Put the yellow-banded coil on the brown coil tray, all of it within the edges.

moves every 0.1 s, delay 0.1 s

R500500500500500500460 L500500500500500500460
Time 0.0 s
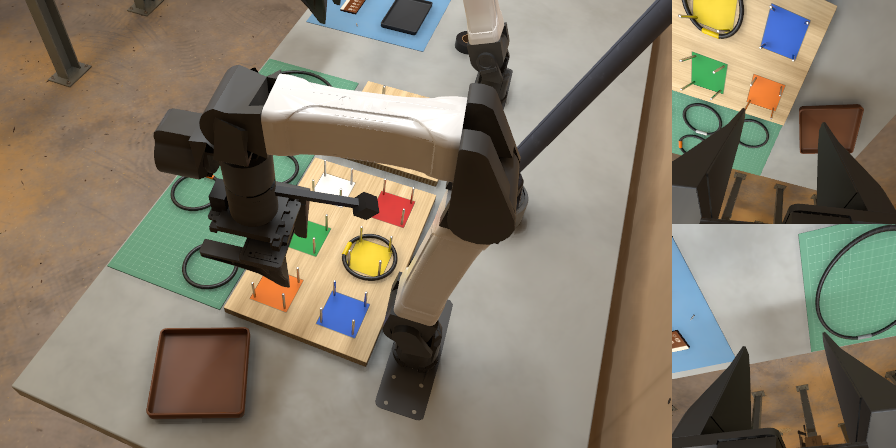C552 R498674520499600499468499405075 L488664363499600501469501405075

R501500494500500500460 L501500500501500502460
R503501485499501500460 L502501501502500506460
R506502469498501501474 L504502502503500506472
R508502452497503502500 L504504504503500503500
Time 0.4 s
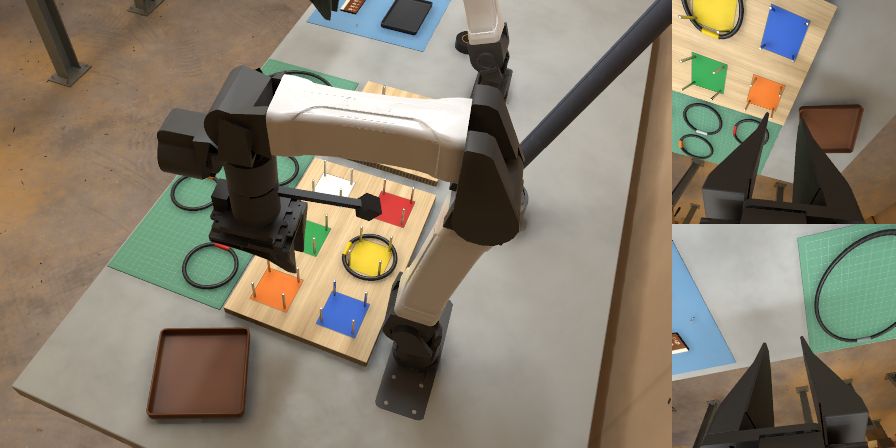C552 R499675517500600499469499405020 L490664363497600502469500405020

R508503438496504503500 L504507507503500499500
R508504430495505504500 L505509510503500496500
R507504426494507504500 L509510512504499495500
R507503424494508504500 L512511513505499496500
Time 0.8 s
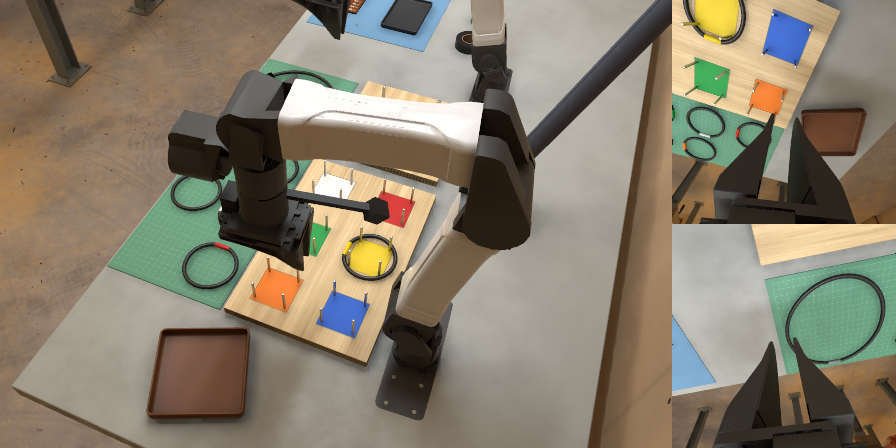C552 R504676499499600496470496405020 L491666365499600503468503405020

R506503424494508504500 L514512514506498497500
R506503423494509504500 L516513516507498498500
R506503423494509504500 L516514517508498499500
R506503423493509504500 L515514518508498499500
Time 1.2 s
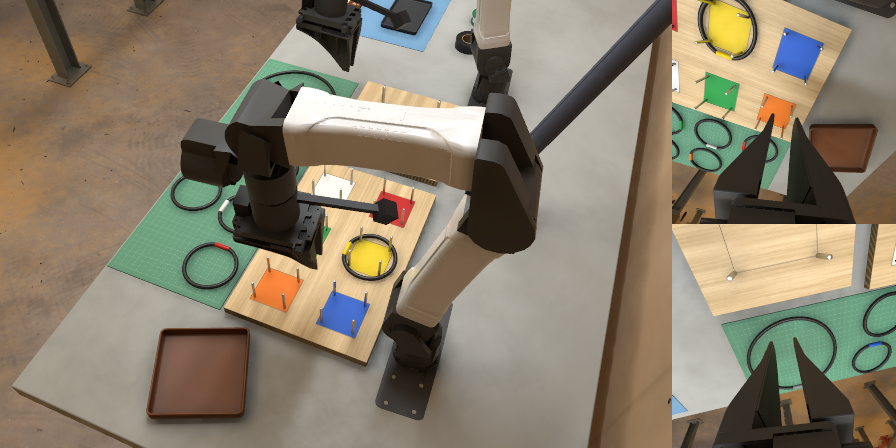C552 R508677474497600491468491406020 L497670368503600508469509405020

R506503422493509504500 L514514518508498500500
R506504422493509504500 L514514518508498500500
R506504421493510504500 L514514518509498500500
R506503422493510503500 L515514518509498499500
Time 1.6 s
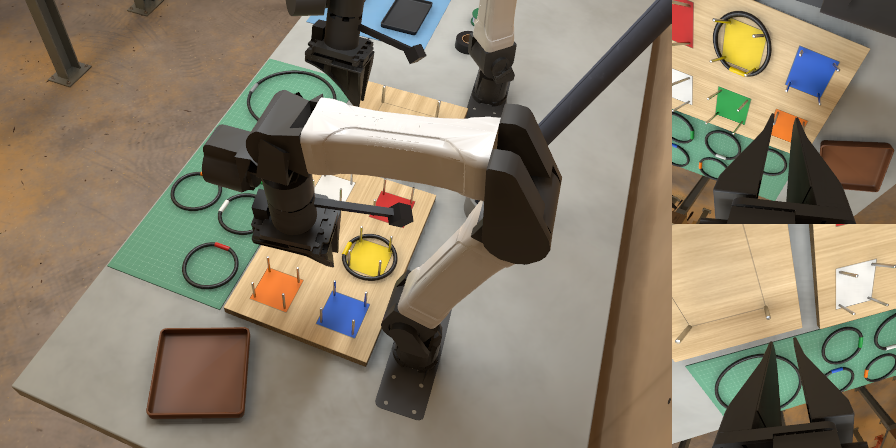C552 R512678455494599487467486407020 L502674372504599513469514406020

R506504421493510503500 L514514518509498499500
R506503421493509503500 L514514518508498499500
R506503421493509503500 L513512517508497500500
R506504422494509503500 L512511516507497500500
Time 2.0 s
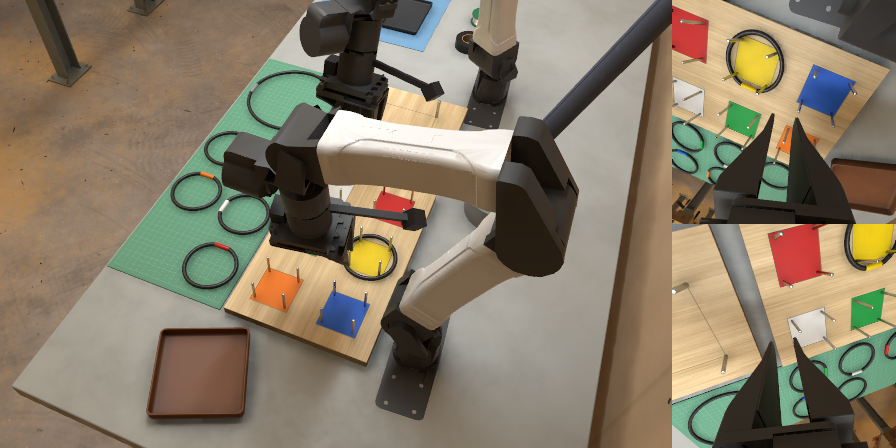C552 R516680432492598482464480409020 L507678375506598520469520407020

R505504423494509503500 L510509515507497500500
R504504424494509503500 L507508513506498500500
R503503432495509503500 L505506512505498500500
R502503444496508503500 L503505510
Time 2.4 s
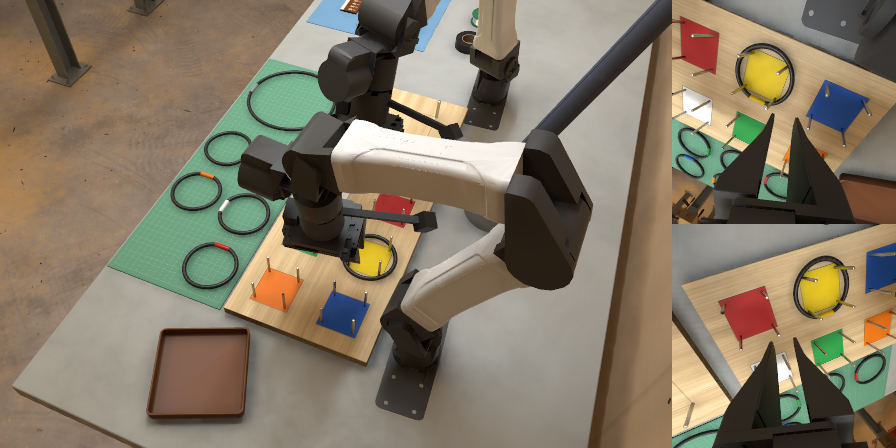C552 R520681410490597477462475411020 L510681378506597524470525408020

R500502461497507502500 L502503508504498500500
R498502478
hold
hold
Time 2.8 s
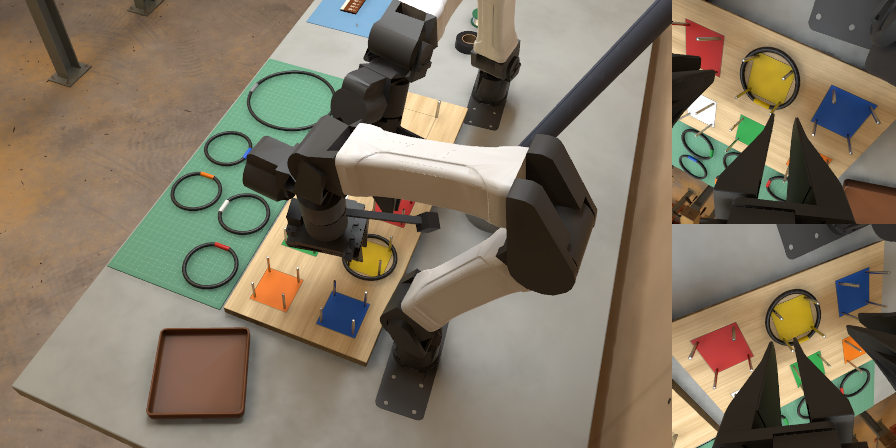C552 R521681401488596475458472414020 L511682379506596526471526408020

R495503499501502501500 L499502503501500500500
R492516502505500500500 L499513502498503501500
R488530506510499499500 L499525503495506501500
R489538506511499499500 L498533503
